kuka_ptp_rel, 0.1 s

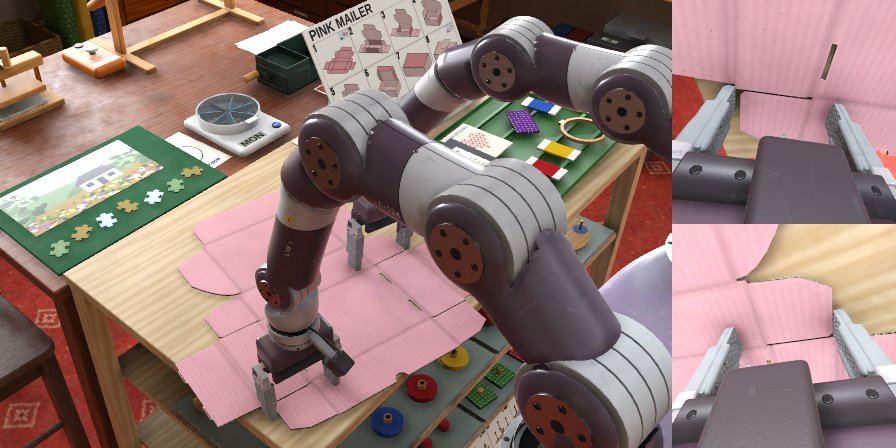R joints -2 66 14 64 4 35 13, 562 -166 815, 2 4 -100, -25 -97 -4, 94. L joints -5 49 27 87 8 18 -17, 455 146 816, -1 -4 -100, -25 -97 4, 94. Torso joints 755. Base. Camera -49 641 1689, 51 -58 -63, -75 -66 0

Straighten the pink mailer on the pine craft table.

R: PTP_REL {A1 -0.49, A2 -0.08, A3 0.10, A4 0.09, A5 -0.13, A6 0.04, A7 -2.00}
L: PTP_REL {A1 -0.29, A2 -1.91, A3 1.79, A4 2.52, A5 2.45, A6 -2.41, A7 0.39}
